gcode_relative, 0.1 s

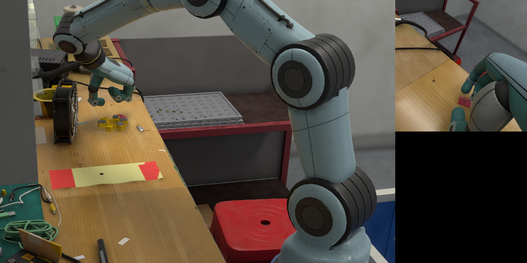R 553 -659 32, 6 -19 -98, -95 -30 -1, 16, tips 21 32 128, 20 80 129, 7 52 88, -12 48 79, -26 46 71. Camera 783 917 690, -26 -87 -42, -96 27 5

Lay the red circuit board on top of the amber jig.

G91 G1 X-0.8 Y5.6 Z1.2 A0.1 B0.0 C-2.6 S15.7
